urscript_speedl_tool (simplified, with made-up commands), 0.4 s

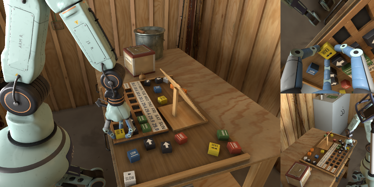R -101 536 567, 0 100 0, 86 0 51, 45, tips 0 -30 146, 27 15 146, -26 15 147. Base. Camera 586, -2 53 85, 100 4 0

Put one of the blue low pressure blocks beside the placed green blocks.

speedl(in_tool([-0.010, 0.000, -0.046, 0.00, 0.00, 0.00]), a=5)
rq_move(170)
set_thumb([0.000, -0.003, 0.000])
set_index([0.000, 0.000, 0.000])
set_middle([-0.002, 0.002, 0.000])
set_base([0.000, 0.000, 0.000])
